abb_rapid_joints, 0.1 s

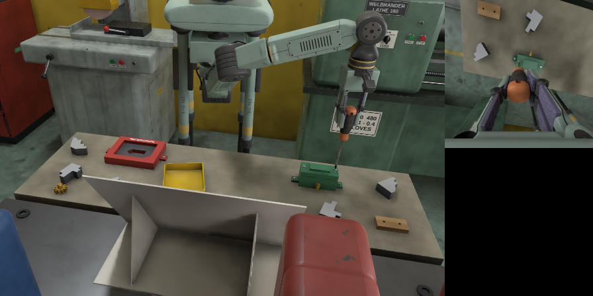R joints -2 124 -81 67 -60 109 75, 625 362 1131, 0 0 -100, 4 -100 0, 31. Torso joints 617. Base. Camera 1521 4 1594, -84 2 -54, 0 100 3
MoveAbsJ [-1.8,123.9,-81.1,67.4,-60.3,109.4,74.7], vmax, fine, tool0;
g_MoveTo 31.0;
Set_torso [616.7];
Set_base [0.0,0.0,0.0];

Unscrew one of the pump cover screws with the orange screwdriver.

MoveAbsJ [-1.7,124.0,-81.4,67.4,-60.2,109.2,104.3], vmax, fine, tool0;
g_MoveTo 21.8;
